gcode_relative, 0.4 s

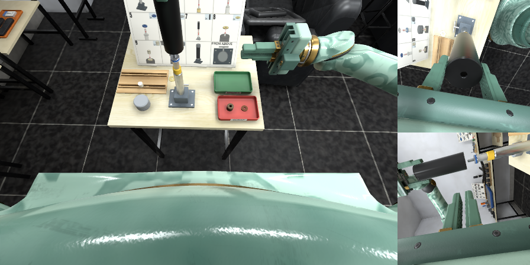R 461 -118 1027, 1 100 -1, -1 -1 -100, 7. L 488 65 1151, 0 0 -100, -100 2 0, 50. Base. Head 0 69. Camera 133 0 1320, 36 0 -93, 0 -100 0

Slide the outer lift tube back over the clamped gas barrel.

T1 G91 G1 X0.0 Y0.0 Z0.0 A0.0 B0.0 C0.0 S8.5
T2 G91 G1 X-1.6 Y1.2 Z-8.2 A0.1 B0.1 C0.0 S39.4
